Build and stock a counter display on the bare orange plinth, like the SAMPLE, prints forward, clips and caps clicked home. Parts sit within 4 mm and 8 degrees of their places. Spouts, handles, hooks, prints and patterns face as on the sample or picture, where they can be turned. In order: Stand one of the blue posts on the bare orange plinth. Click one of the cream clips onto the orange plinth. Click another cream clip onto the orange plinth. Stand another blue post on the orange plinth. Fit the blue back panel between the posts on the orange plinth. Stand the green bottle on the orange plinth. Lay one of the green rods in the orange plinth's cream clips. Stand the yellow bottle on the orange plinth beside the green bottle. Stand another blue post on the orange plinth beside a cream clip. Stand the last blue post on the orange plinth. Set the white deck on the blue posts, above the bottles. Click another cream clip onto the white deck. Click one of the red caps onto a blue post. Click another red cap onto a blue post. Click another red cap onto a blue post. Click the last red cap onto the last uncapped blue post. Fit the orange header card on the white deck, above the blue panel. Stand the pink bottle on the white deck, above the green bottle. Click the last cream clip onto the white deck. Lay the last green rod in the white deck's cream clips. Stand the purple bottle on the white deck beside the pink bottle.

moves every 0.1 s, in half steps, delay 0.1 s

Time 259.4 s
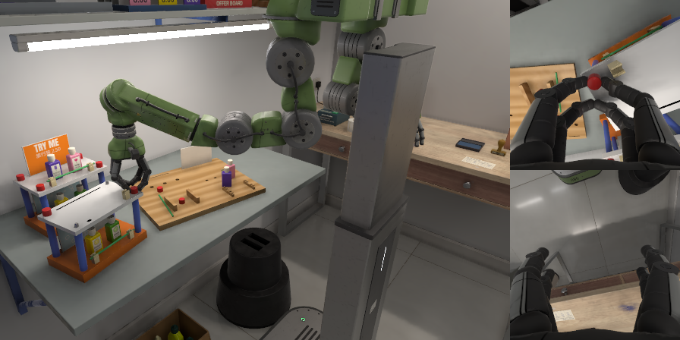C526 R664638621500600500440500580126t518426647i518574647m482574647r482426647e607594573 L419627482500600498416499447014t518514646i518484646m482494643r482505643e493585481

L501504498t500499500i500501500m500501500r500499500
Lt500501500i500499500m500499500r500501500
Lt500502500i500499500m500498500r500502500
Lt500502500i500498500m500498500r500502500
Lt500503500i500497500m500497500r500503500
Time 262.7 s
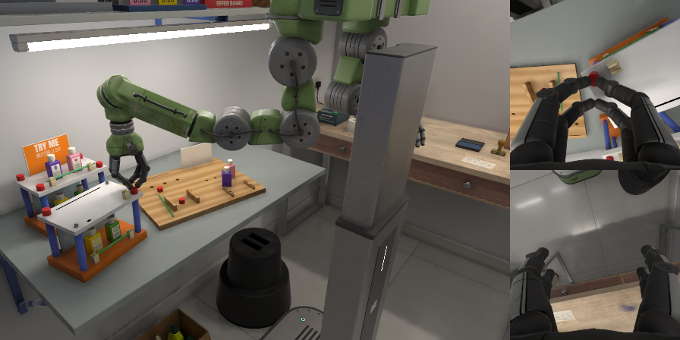C526 R665639622500600500440500580126t518426647i518574647m482574647r482426647e607594573 L419625482502600497416501446005t519507645i518486646m482494644r482506644e490583481

Lt500490496i500519493m500511494r500489494
Li500520493m500512494r500488494
L501532498
L500528497t500489496m500512494r500488494
L497522498503500500500i500520492m500513494
L497514498503500502500
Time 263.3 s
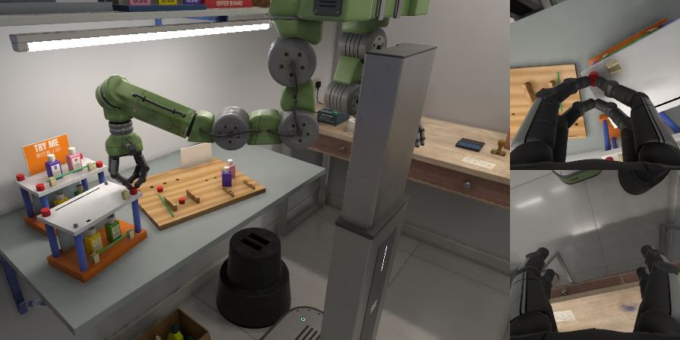C526 R665639621500600500440500580126t518426647i518574647m482574647r482426647e607594573 L418625482503600497416501446005t519507645i518486646m482495644r482506644e490582481

L497506498i500520492m500512494
L497496498503500502500t500490496i500518493m500511495r500489495
L498490499502500504500t500492496i500517494m500509496r500491496
L498484499t500493497i500514495m500507497r500493497
L501482498t500494497i500511496m500504498r500496498
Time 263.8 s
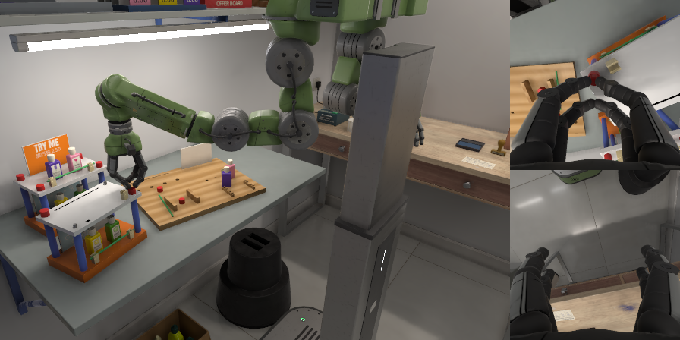C526 R664638621500600500440500580126t518426647i518574647m482574647r482426647e607594573 L417623482501600498416500446000t519504644i518492645m482494644r482506644e491582481

Lt500506502i500498502m500496502r500504502
hold
Lr500503502
hold
hold
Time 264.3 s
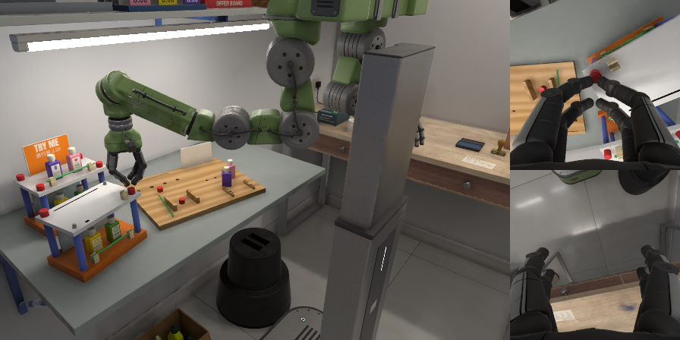C526 R664638621500600500440500580126t518426647i518574647m482574647r482426647e607594573 L418622482500600498416499446004t519510646i518490647m482491646r482510646e491582481

L503486502500498500500t500504500i500496500m500495500r500504500
L506472509498494499500t500510500i500490500m500490500r500510500
L509478524494486498500t500515500i500485500m500485500r500515500
L514494541490476500500
L523516565484456501500
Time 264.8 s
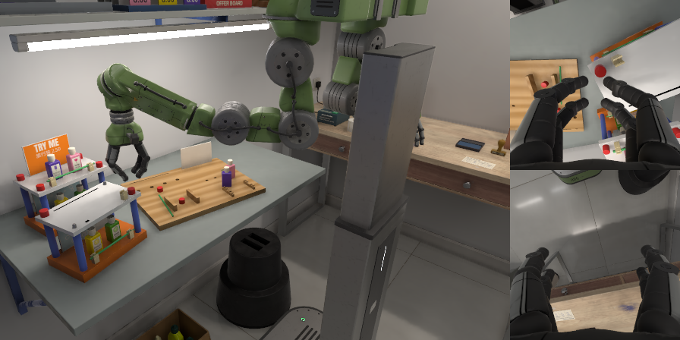C526 R664638621500600500440500580126t518426647i518574647m482574647r482426647e607594573 L419618487501600494422498438029t519523647i518478647m482478646r482522647e491579483

L531534584482436504500
L537548593480420513500e525536539
L539554590481410525500
L545556587488408539500
Re500498500 L551556579495414549500e562574514
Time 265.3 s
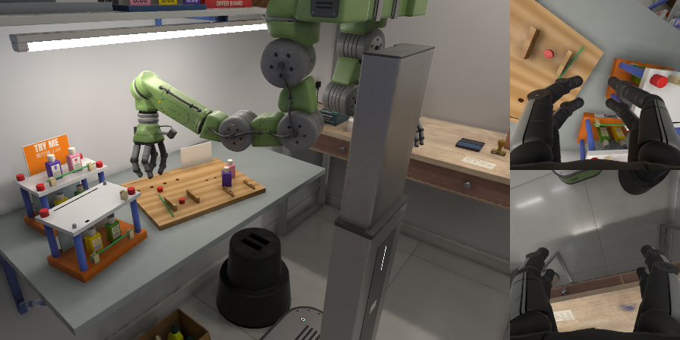C526 R664638622500600500440500580126t518426647i518574647m482574647r482426647e607594573 L429630510494597477484477404035t519525646i518475647m482475646r482525647e499592493

L554558561503420555500
L553560543508428559500
L549560525513438555500
L540558513516452545500
L525556504514468531500
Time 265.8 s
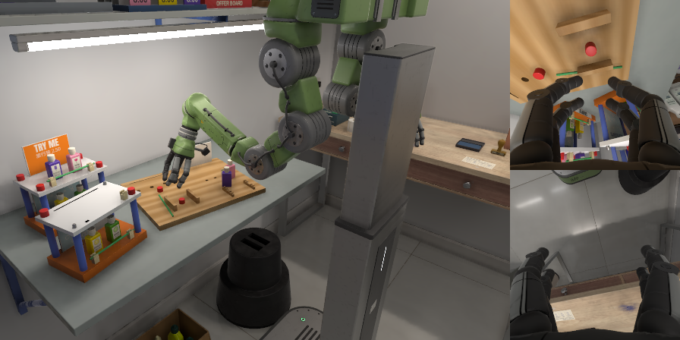C526 R664638622500600500440500580126t518426647i518574647m482574647r482426647e607594573 L441646521464589471550493414035t519525646i518475647m482475646r482525647e517611488

L513550500509482517500
L504532498
L500512500502498501500
hold
hold
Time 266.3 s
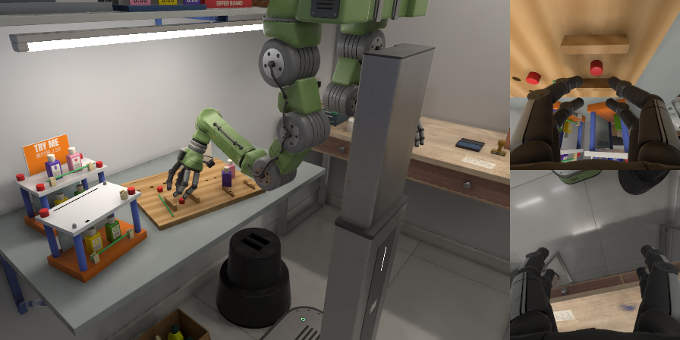C526 R664638622500600500440500580126t518426647i518574647m482574647r482426647e607594573 L442653522459587471558500418035t519525646i518475647m482475646r482525647e520615485

L501510496t500498500i500503500m500502500r500498500
L502522494t500497500i500505499m500504500r500495499
L502528494t500492498i500513496m500512497r500488497
L500526497t500499500i500503500m500502500r500498500
L500518497i500498501m500498501r500502501
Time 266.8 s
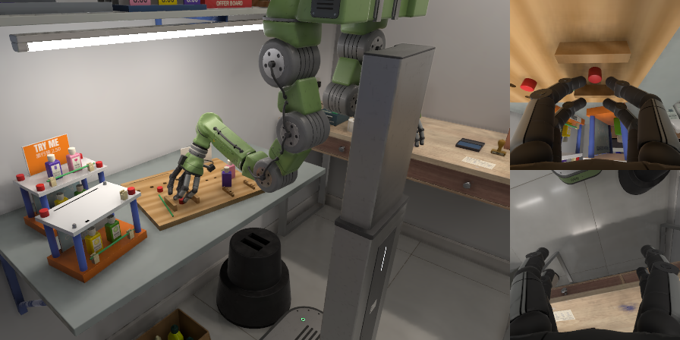C526 R664638621500600500440500580126t518426647i518574647m482574647r482426647e607594573 L443658521459587471558500418021t519520645i518483645m482483645r482517645e521616484

L500506497i500494502
hold
Lr500504501
hold
Lr500504501
L500502497
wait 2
Lt500495500i500506500m500505500r500496501
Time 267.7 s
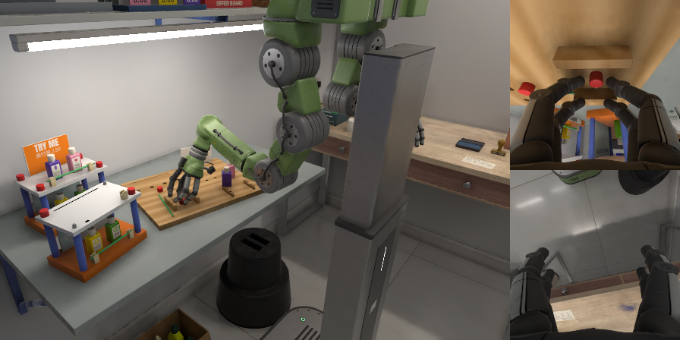C526 R664638622500600500440500580126t518426647i518574647m482574647r482426647e607594573 L443659521459587471558500418029t519523646i518478647m482477647r482522646e521616484

Lt500490500i500510500r500491500
Lt500490500i500505500m500506500r500494500
Lt500495500i500505500m500506500r500494500
L497502498t500501500i500501499m500506500r500496500
Lt500496498i500508497m500505498r500495498
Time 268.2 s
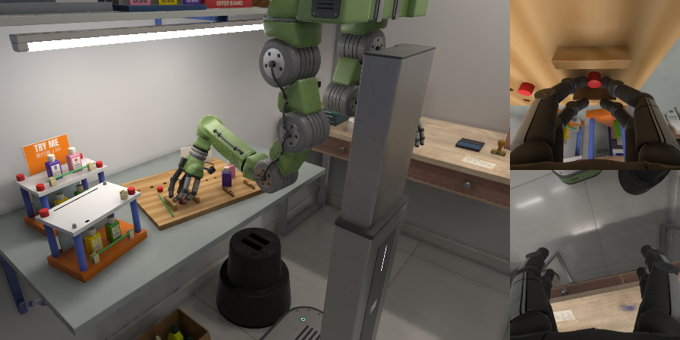C526 R664638621500600500440500580126t518426647i518574647m482574647r482426647e607594573 L443659521459587471558500418017t519516647i518482647m482485647r482515647e521616484

Lt500488495i500518493m500513494r500487494
Lt500481491i500525488m500520489r500480490
Lt500480491i500526488m500519490r500480490
Li500526488
hold
Lr500486493
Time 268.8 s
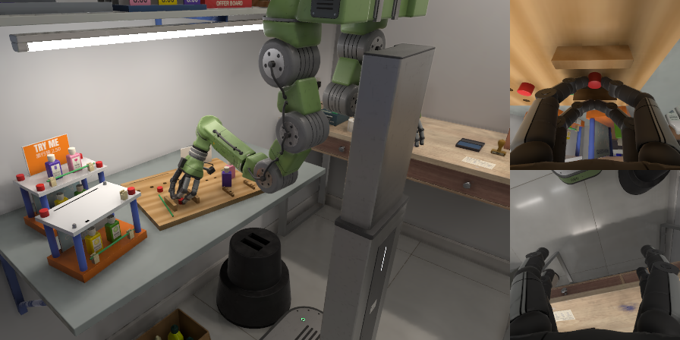C526 R664638622500600500440500580126t518426647i518574647m482574647r482426647e607594573 L443659521459587471558500418014t519514646i518484646m482494642r482505642e521616484

Lt500482492m500514493
L498490496
L496470495
L483448489500494497500
L463434479500488493500e463472529
L441426465499482492500i500525489m500513494r500487494
L425422450498476489500
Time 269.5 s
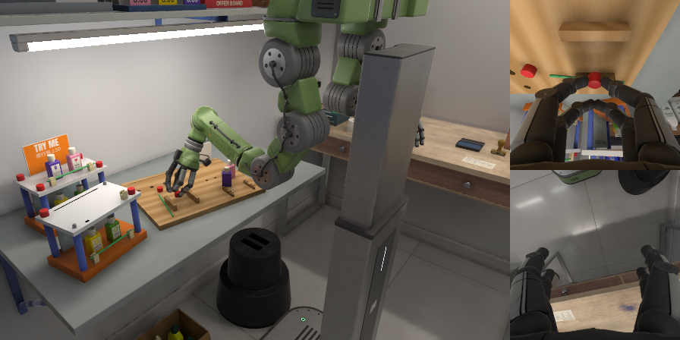C526 R664638621500600500440500580126t518426647i518574647m482574647r482426647e607593573 L437647518464588469562498422014t519514646i518484646m482494642r482505642e514611489

L420424437498474489500
L422424424499474492500t500484493i500525489m500512494r500488494
L431428412500476497500
L441434402500476500500i500524489m500511494r500489494
L450440394499476502500t500485494i500523490m500511495r500489495
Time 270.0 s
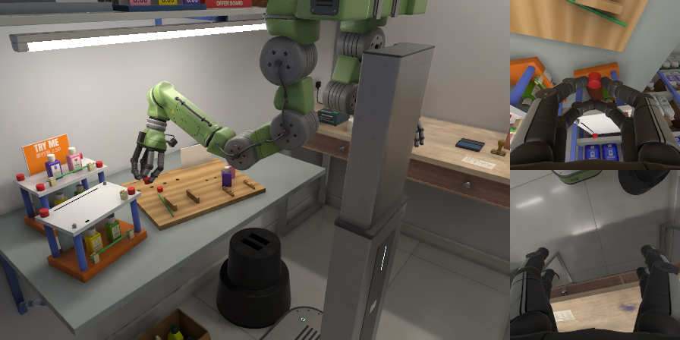C526 R664638622500600500440500580126t518426647i518574647m482574647r482426647e607593573 L418628499478590462578493438014t519514646i518484646m482494643r482505643e495600492

L455448388500476503500r500490495
L458456383501476506500i500522490m500510495
L464466379500474507500
Re500502500 L468478377498474506500t500486494i500521492m500509496r500491496e465482463
L469484376496474505500i500520492r500492496
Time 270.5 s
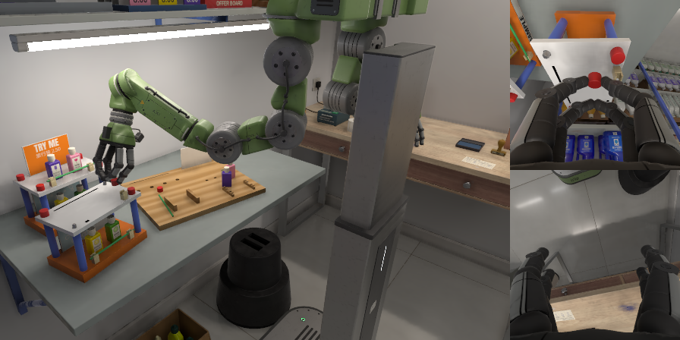C526 R664638621500600500440500580126t518426647i518574647m482574647r482426647e607593573 L407616468484590459590496457014t519514647i518484646m482494643r482505643e484593484

L470492374495476506500m500508496
L470500377494478508500t500487494i500519492r500493496
L475506393495482506500m500507497r500493497
L479512419495488506500t500487495
L487520448495492504500
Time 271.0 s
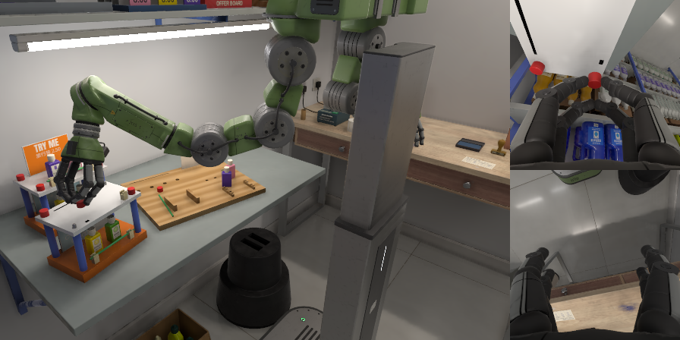C526 R664638621500600500440500580126t518426647i518574647m482574647r482426647e607593573 L399616437490588453597499477014t519514646i518484647m482494643r482505643e475592474

L494526475m500508496r500492496
L500524493
Lm500507497r500493497
hold
Lt500488495i500518493m500506497r500494497
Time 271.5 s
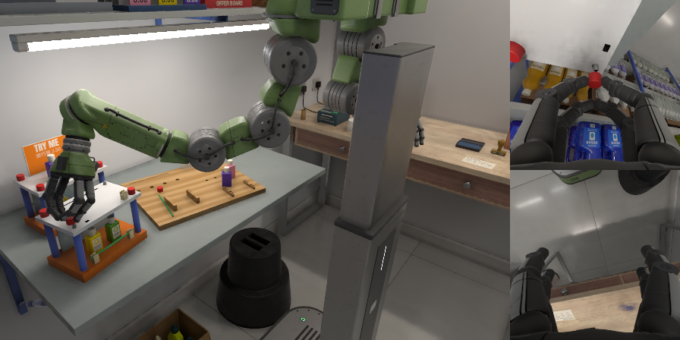C526 R664638621500600500440500580126t518426647i518574647m482574647r482426647e607593573 L398620432490587451598499479014t519514647i518484647m482494643r482505643e475594473

hold
Li500517493
hold
L503498502
hold
hold
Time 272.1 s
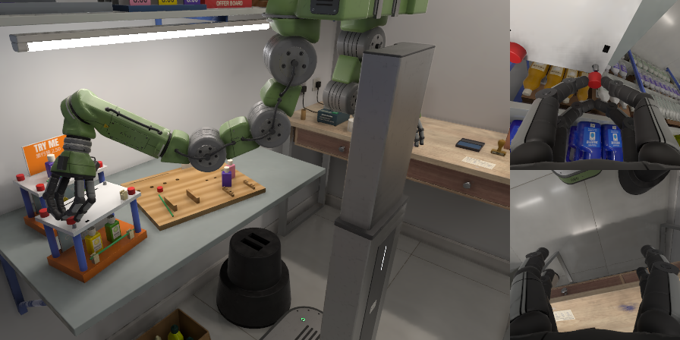C526 R664638621500600500440500580126t518426647i518574647m482574647r482426647e607593573 L398620432490587451598500479014t519514647i518484647m482494643r482505643e475594473

hold
L504504501498500503500
L506510502496500505500
L504514501
L502514501
